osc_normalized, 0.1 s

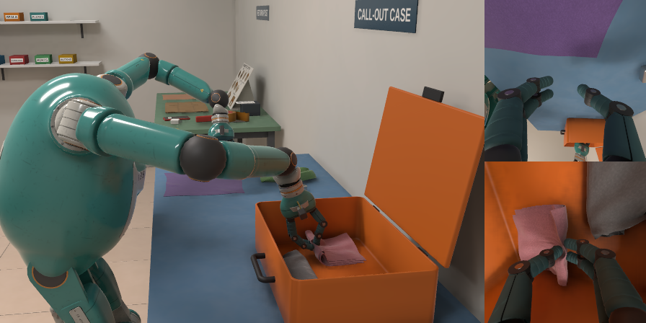R 582 -233 843, 34 0 -94, -94 0 -34, 2, tips 0 -13 144, 12 6 145, -12 7 145. L 410 304 904, 1 -42 -91, 100 2 0, 36, tips 0 27 145, 12 -26 146, -12 -26 146. Base. Camera 238 -1470 1419, 13 95 -27, 99 -14 -1

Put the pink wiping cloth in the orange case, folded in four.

[-0.011, 0.001, 0.002, 0.000, 0.000, 0.000, 0.51, 0.000, -0.010, -0.002, 0.000, 0.012, -0.001, 0.000, 0.010, -0.001, 0.000, 0.000, 0.000, 0.000, 0.000, 0.000, 0.42, 0.000, 0.000, 0.000, 0.000, 0.000, 0.000, 0.000, 0.000, 0.000, 0.000, 0.000, 0.000]
